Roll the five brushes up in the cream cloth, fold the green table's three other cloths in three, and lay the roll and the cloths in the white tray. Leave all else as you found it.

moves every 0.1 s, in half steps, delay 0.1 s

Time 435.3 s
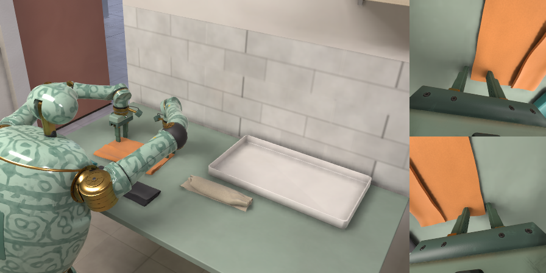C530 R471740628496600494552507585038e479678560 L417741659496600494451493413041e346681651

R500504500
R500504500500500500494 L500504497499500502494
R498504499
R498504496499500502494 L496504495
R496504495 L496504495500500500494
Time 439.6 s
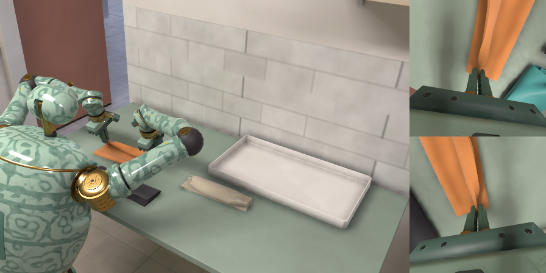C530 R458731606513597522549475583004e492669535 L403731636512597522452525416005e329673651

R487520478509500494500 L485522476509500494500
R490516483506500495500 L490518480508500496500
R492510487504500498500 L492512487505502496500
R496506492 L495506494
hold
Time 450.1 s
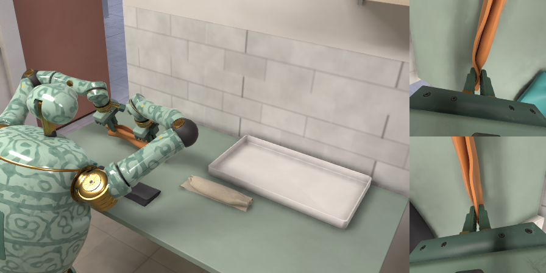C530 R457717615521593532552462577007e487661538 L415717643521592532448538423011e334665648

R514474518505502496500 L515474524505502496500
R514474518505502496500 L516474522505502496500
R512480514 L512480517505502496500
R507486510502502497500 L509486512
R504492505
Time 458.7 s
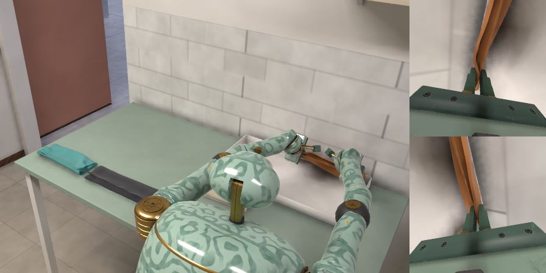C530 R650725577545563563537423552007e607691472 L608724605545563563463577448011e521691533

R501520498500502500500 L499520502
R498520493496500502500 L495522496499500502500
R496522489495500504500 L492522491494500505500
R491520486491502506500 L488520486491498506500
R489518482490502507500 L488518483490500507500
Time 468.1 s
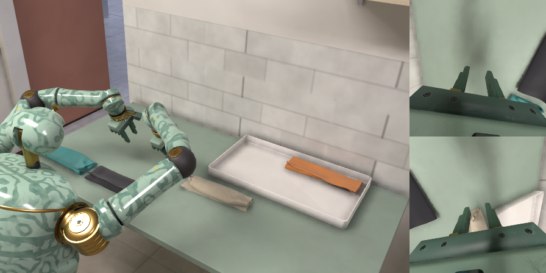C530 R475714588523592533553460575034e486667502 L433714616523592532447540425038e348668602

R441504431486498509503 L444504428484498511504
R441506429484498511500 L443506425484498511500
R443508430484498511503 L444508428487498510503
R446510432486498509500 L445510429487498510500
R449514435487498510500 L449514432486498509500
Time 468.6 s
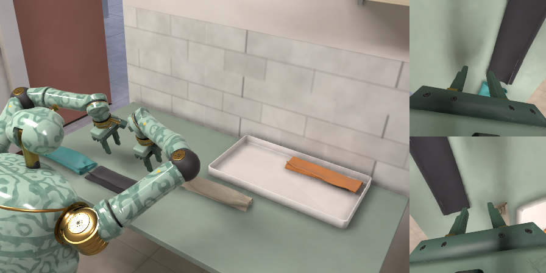C530 R459716569515597521554474580044e489664495 L418716597515597521446526420045e339666603

R454518441488500509500 L455518439488500509500
R462524451491500506500 L463522450490500507500
R468538459492500504500 L470536457
R474550465494500505500e508518499 L475550464495500504500
R481546476e508518499 L482548474
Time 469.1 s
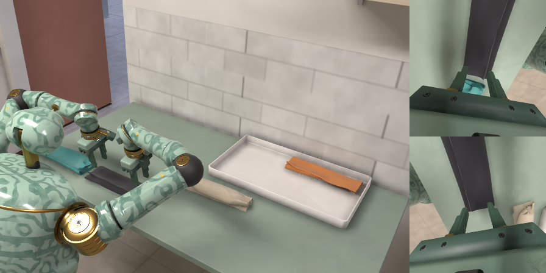C530 R449724555509599513555484582044e491667493 L407724582509599513445516418045e335668605

R491532486 L489534484
R495518494 L495518494499500502500
hold
hold
L500498497
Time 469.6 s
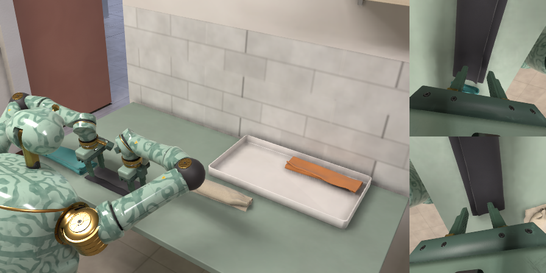C530 R447730553508599512555486582044e493670493 L405730580507599512445514418045e336673606

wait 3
L497500500
hold
hold
R498500499
hold
R497506500 L497504500
R496516502 L496514499501498498500
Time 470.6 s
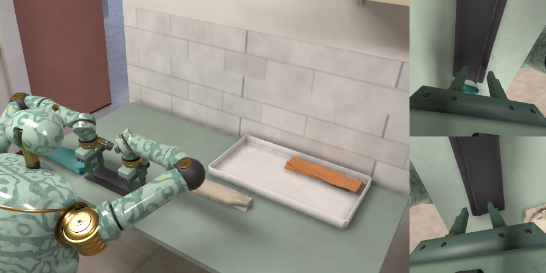C530 R447730553508599512555486582044e493670493 L405730580507599512445514418045e336673606

R495526504498502499500 L494526501501496498500
R495532504 L494532501501496498500
R495530504500502500500 L496530502
R497522500 L497520500500498500500
R498512499 L498512499
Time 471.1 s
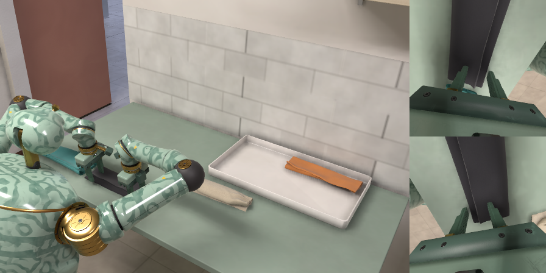C530 R446737554508599511556486581044e492674496 L404737580508599513447515417045e335677607

L500506497
R500502497
hold
hold
hold
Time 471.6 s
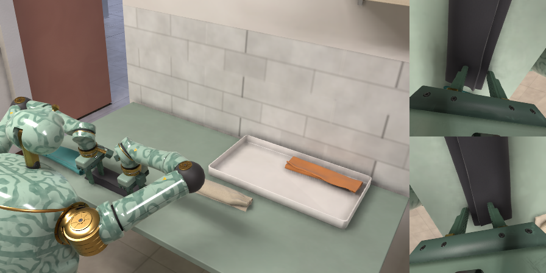C530 R446739554508599512556486581044e493675496 L404739580508599513447515416045e335678607

R500500500
L500502500
R500502500
L500502500
L500502500
R498502499500500500503
R498502499500500500503 L498502499
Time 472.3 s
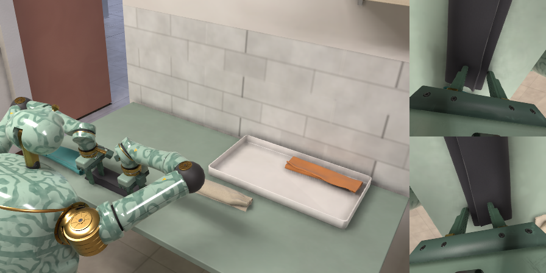C530 R446739554508599512556486581044e493675497 L404739580508599513447515416045e335678607

hold
R502502501500500500494 L500502500500500500495
R503502502 L502502504
R503500502 L502502504500500500494
R502500504500500500494 L502500504500500500494
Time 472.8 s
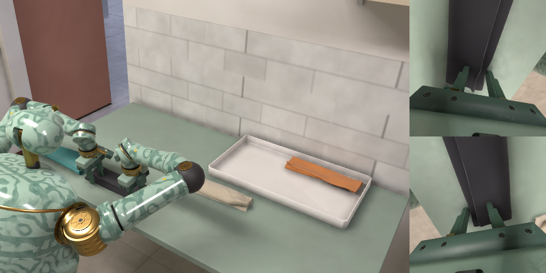C530 R446739554508599512556485581041e493676497 L404740581508599513447515416040e335678608

R504502505 L504502505500500500494
R504502505500500500494 L504502505499500502494
R504502505 L502502504499500502494
R503502502498500499494 L502502504500500500494
R503502502 L502502504
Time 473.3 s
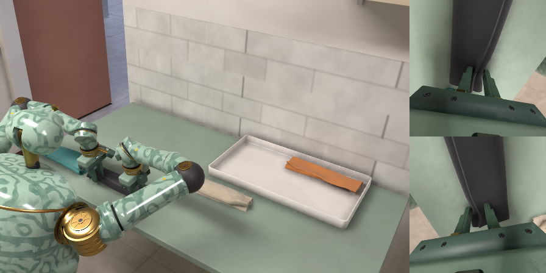C530 R447739556509599512556485581030e493676497 L405739582508599513447515416026e336678607

R505502504499500502494 L501502506500500500494
R504504505 L502502507
R504504505500500500494 L502502507499500502494
R505502504 L502504507
R505502504498500499495 L501504506500500500494
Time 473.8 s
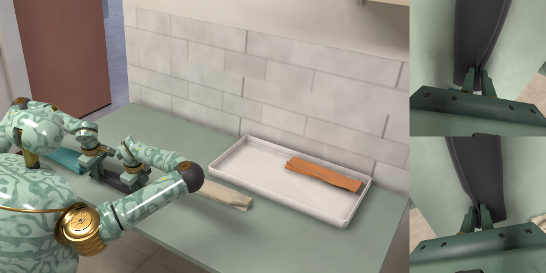C530 R448739557508599512556485581014e492676497 L406739583508599513447515416016e336678607

R505504504 L501504506
R504504505500500500497 L501504506
L502504504
R503502502 L500502503499500502495
R502502501
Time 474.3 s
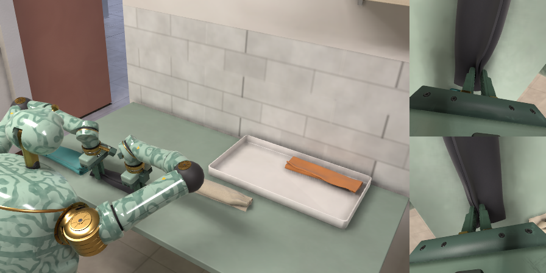C530 R448739558508599512556485581009e492676497 L407739584509599513447515416014e336678607

R500502500500500500497 L499504502
R500504500
hold
hold
R502492501501500498500 L500494503503500500500
R502482504502500497500 L501482506504500498500
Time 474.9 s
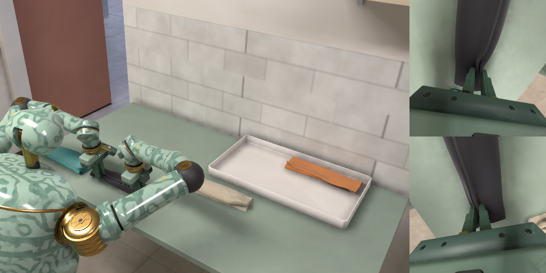C530 R449739558508599512556485581008e492676497 L407739584508599512447515416014e336678607

R505470506504500495500 L504468508507500498504
R506460509508500493497 L507460510509502494500
R508456513510500493500 L510456513510504493500
R511458516510502493500 L512458517512504494500
R513460520510502493500 L516460522512502494504
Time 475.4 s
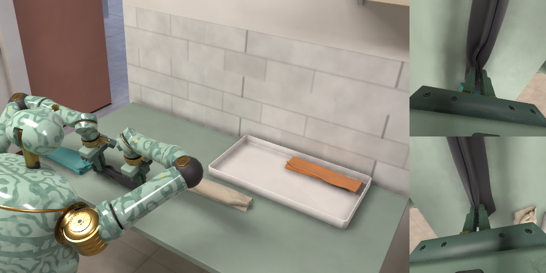C530 R450729561514597518556477580007e491671496 L409729587513597519447523419012e335673606

R514464521510502493500 L518462523510504493500
R516464522510502493500 L518462523510504493500
R516464522508502493500 L516464525509502494500
R516464522508500493500 L518464526509502494500
R516464522509500494500 L518464523509502494500
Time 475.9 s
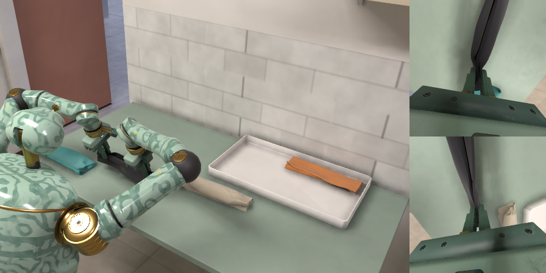C530 R455719567520594526555467577006e489665495 L414718595519594528446534423012e335667604

R518464523509500494500 L518464523509502494500
R518464523508500493500 L518464523506502495500
R518466523506500495500 L516466525506502495500
R516468522506500495500 L516466525506502495500
R514474518505500496500 L513472520
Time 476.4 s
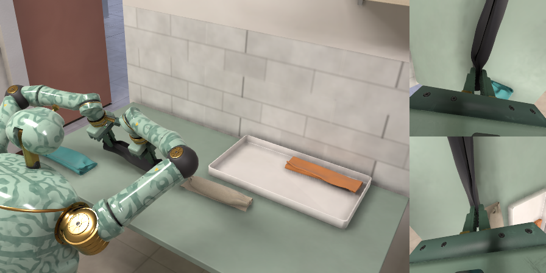C530 R459710573524592532554460575006e488662495 L419710601524591533447540426012e335664603

R509482512504500498500 L509482512504500498500
R504490505 L505490506
R502494501
hold
hold
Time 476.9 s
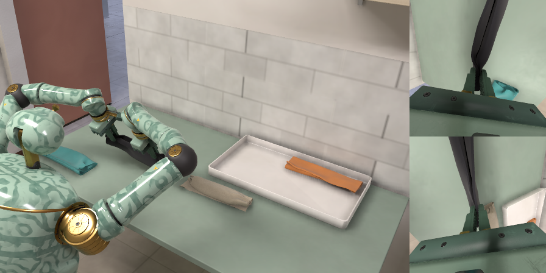C530 R461707576525591534553458574006e487660496 L421707603525591534447542426012e336662602

R498500499
hold
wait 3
B501497500
B503493500
B505488500
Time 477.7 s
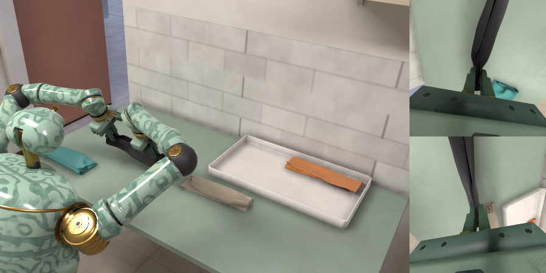C530 R462707576525591534553458574006e487660495 L421707603525591534447542426012e337662602

B507483500
R501498498 B508478500
B510474500
B512470500
B513466500
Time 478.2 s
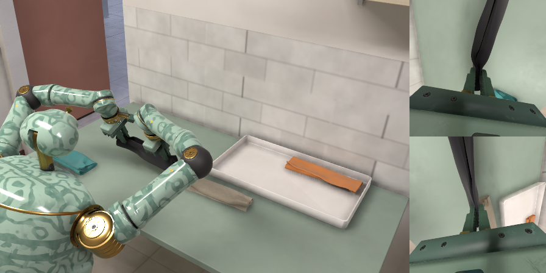C530 R474707572525591534553458574006e498660493 L433707600525591534447542426012e347662599

B514464500
B515460501
B516458500
B518455500
B518455500
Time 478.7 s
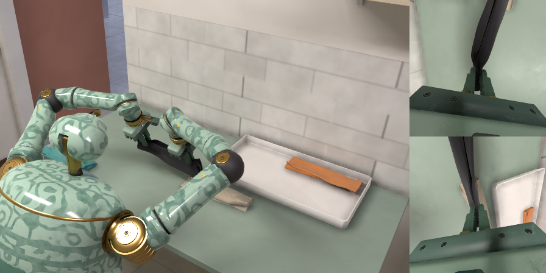C530 R496707567525591534553458574006e519660487 L455707594525591534447542426012e368662594

B518453501
B518454500
B518453500
B518454500
B517456500
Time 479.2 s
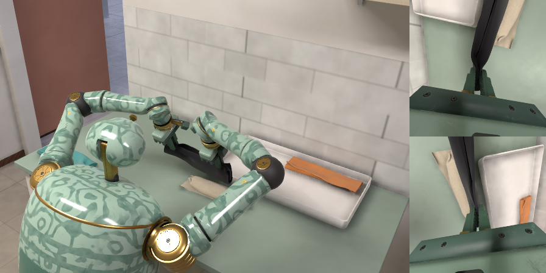C530 R522707560525591534553458574006e545660481 L482707588525591534447542426012e395662587

B516458500
B515460500
B515463500
B514466500
B512469500
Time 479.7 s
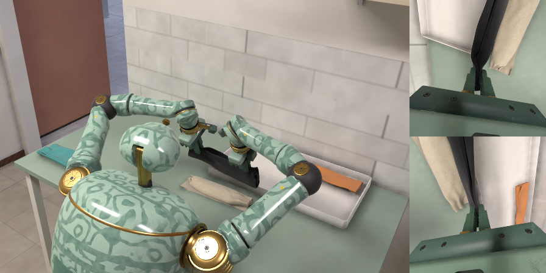C530 R545707555525591534553458574006e569660475 L505707582525591535447542426012e418662581

B510473500
B509478500
B507482500
B505487500
B503492500
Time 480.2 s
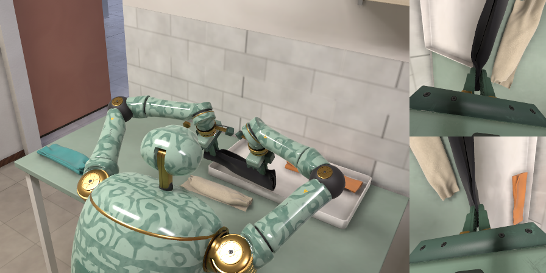C530 R558707551525591534553458574006e583660471 L518707579524591534447542426012e432662577

hold
hold
hold
hold
R512498511504500498500 L512498511503500500500
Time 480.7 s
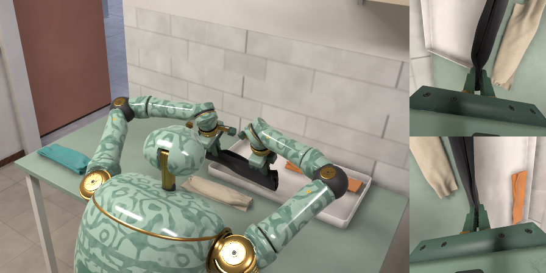C530 R560707551525591534553458574006e585660471 L519707579525591534447542426012e435662577

R522498524505500496500 L522498527505500496500
R533500540506500495500 L534500541506502495500
R540500550509500494500 L542500551510502493500
R545500554510500493500 L545500554512500491500
R548500553512502491500 L545498554512500491500
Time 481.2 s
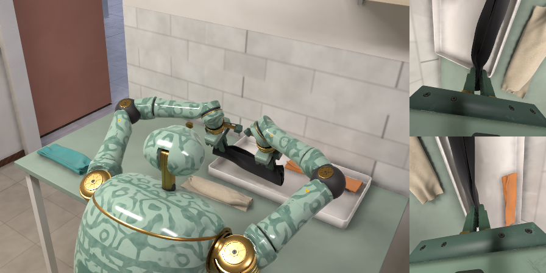C530 R568707561528588538551453572006e585662474 L527707588528588539448548429012e439664577

R545500554512502491500 L544498555512502491500
R544502555514500491500 L544502558512502491500
R544508555514500491500 L544508558514500491500
R543512557514500491500 L541514556514500491500
R541520556513500490500 L539520554514500491500
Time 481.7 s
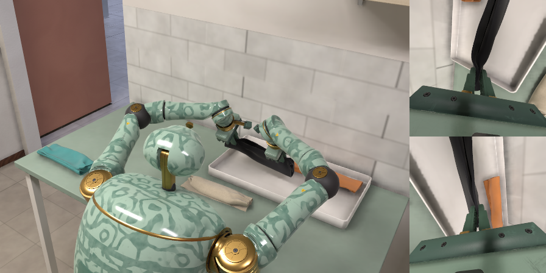C530 R580709576534581547548442566006e583668480 L540709604534581547452558434012e447668577

R536526552513500490500 L536526552513500490500
R534534548514500491500 L533534550516500489500
R529540542514500491500 L529540542514500491500
R520536527512500491500 L520536527510500493500
R512526514509500494500 L511526516508500493504
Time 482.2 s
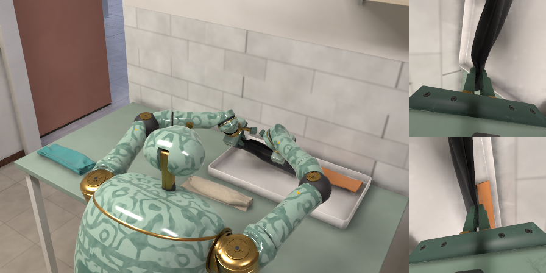C530 R589718589540573555543432559006e582677486 L549718616540573555457568441012e454677577

R504512505505500496500 L504512505
hold
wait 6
R501498498
hold
R500498497
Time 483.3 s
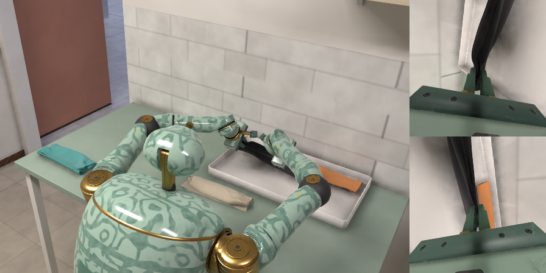C530 R590721590542571557542429557006e582680487 L550721618542571557459571443011e454680578

hold
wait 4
R503500502 L502502504
R507504508 L507506508503500500500
R507514508 L507514508
R505520504e498508506 L502520504502500501500
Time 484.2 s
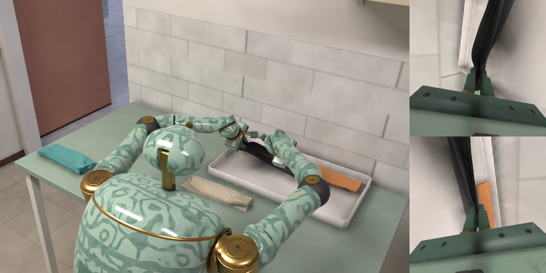C530 R591722591542571557542430557006e582681488 L551722619542570557459571443011e455681578

R500522500500500500500e499508504 L498524499499500502500
R496524495498500503500e500508503 L495526496496500502500
R493524490495500504500 L492524491495500504500
R489522484494500505500 L488522486494500505500
R487520480491500506500 L486520482492500507500
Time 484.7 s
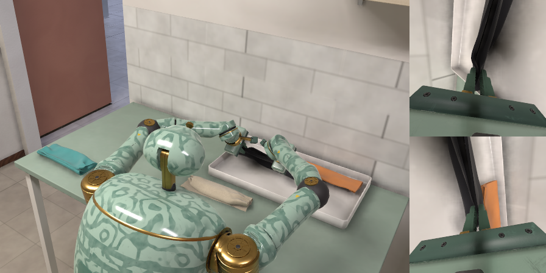C530 R590729590540574555543432559006e582683488 L550729618540573555457568441011e456684578

R486518479490500507500 L486520479488500509500
R486518479488500509500 L486518479487500510500
R486516479487500510500 L486516479487500510500
R489512484488500509500 L489512484488500509500
R491506488491502506500 L491506488491500506500
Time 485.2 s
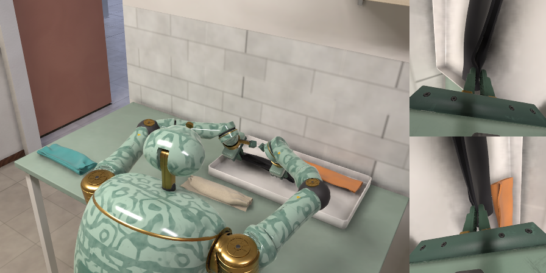C530 R587734585534582547548442566006e582684488 L547734613534582547452558434011e455684578

L495502494
hold
hold
L498498499499500502500
R498500499499498502510 L498498499499500502510
R498498496498498503500 L498496499499500502505
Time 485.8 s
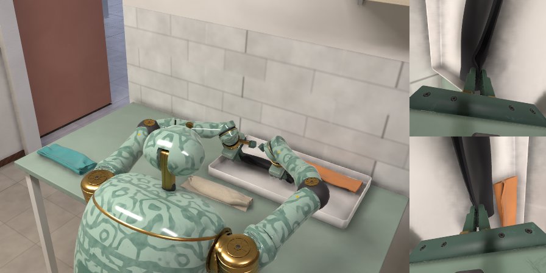C530 R586734584533583545549445567006e582683488 L546735612532584544450555433011e456684578

R498498496496500502520 L497496498499500502509
R497496498 L496494495
R495496496 L496496495500500500511
R493496490 L494496491
R489496484 L489496484
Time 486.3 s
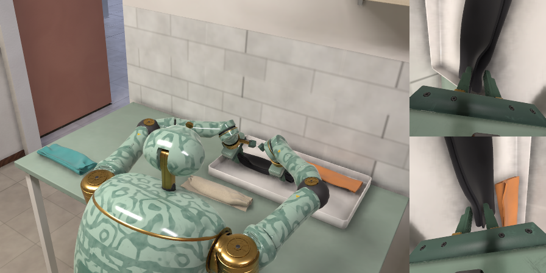C530 R586734583532584543550446568026e582683488 L545734611532584544450554432028e456684578

R486496479 L484496478
R482496474 L482496474
R480494473498500503500 L482494474497500500500
R480490473495500504503 L482490474495500504500
R479484472494500505500 L479486472494500505500
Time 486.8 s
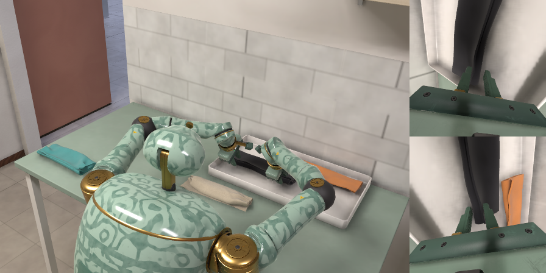C530 R581733577531585542550448569027e585681484 L541733605531585543450553432028e451682579

R477480470492498507500 L477480470492500507503
R477470468491500506500 L477468468491500506500
R477458468491500506503 L478458466490500507500
R476450469490500507500 L477450468490500507500
R478446469490500507500 L478446469490500507503
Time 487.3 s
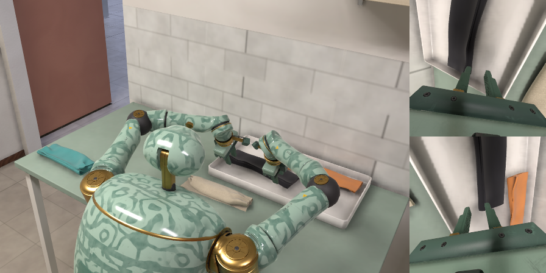C530 R575725569526590536552455573032e586676481 L535725597526589536447545428031e448676579

R479444472490500507500 L479444472490500507500
R480444473491500506503 L482444471491500506500
R484456478494500505500 L485456476494500505500
R488470486495500504500 L489470484496500505500
R495484494 L495484494
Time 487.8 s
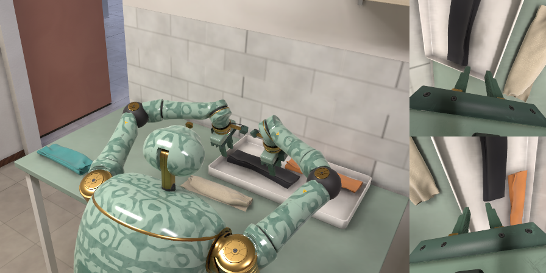C530 R570712562521593529555464576035e584667478 L530712590521593529445536425034e445667577

hold
hold
hold
B500501500
B499505500
B498510500
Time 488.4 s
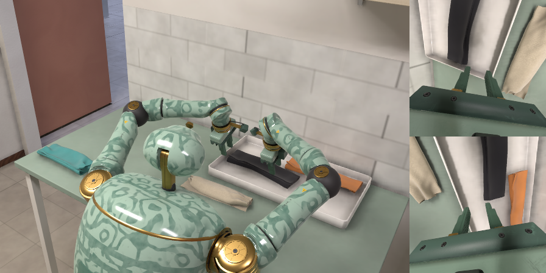C530 R570711562521594528555465576035e583666478 L530711590521593529444536425034e445665576

B497515500
B495521499
B494527499
L497498498498500499500 B494531500
B493536500
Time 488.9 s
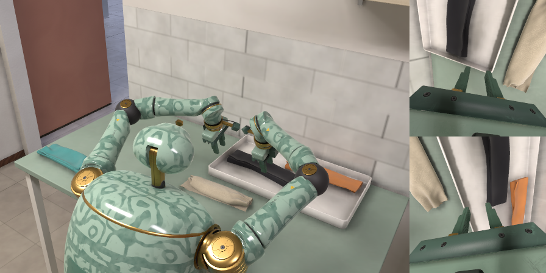C530 R561711566521594528555465576035e574666482 L521711594521593529444536425034e436665580

B491541499
B490545498
B490549499
B489552499
B488556499
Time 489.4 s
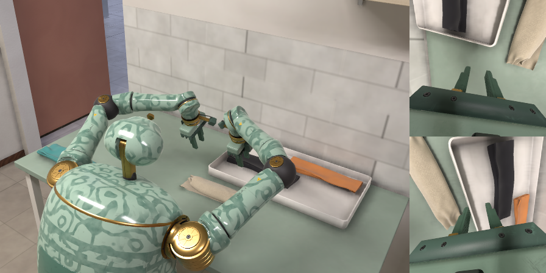C530 R540711575521594528555465576035e553666491 L500711603521594528444535425034e415666590

B488559499
B488561499
B487563499
B486564499
B486566499
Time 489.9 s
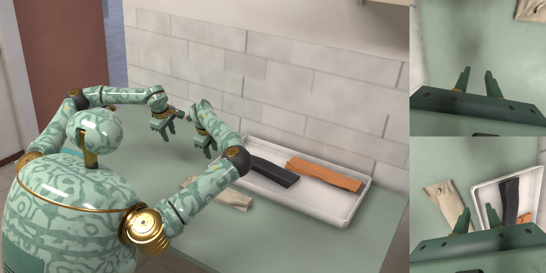C530 R511711588521594528556465575035e523666504 L470711616521594528444535425034e386666603

B486566499
B486565499
B487565498
R500498497 B487566498
B486565499
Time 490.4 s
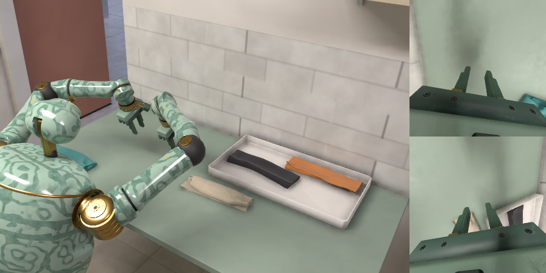C530 R478711602521594528556465575035e490666518 L438711630521594528443535426034e353666618

B487562499
B488560499
B488557499
B488555499
B489552499
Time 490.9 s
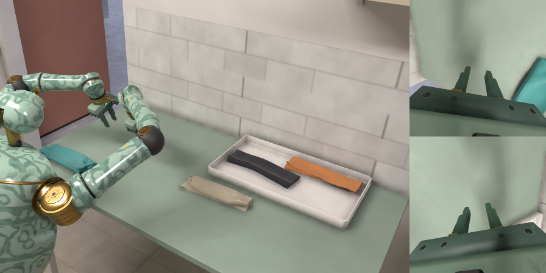C530 R447711616521594528556465575035e459666532 L407711644521594528443535426034e322666632

B490547499
B491543499
B492539499
B493535499
B494530500
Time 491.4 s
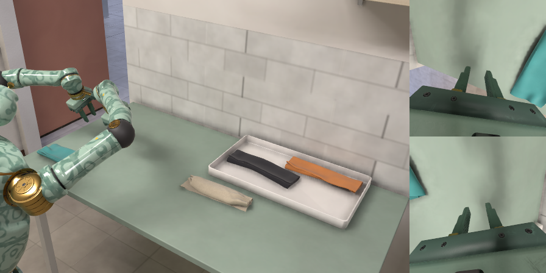C530 R424711626521594528557465575035e435666542 L384711655522594528443535426034e299666643

B495525500
B496519500
B497513500
B498508499
hold
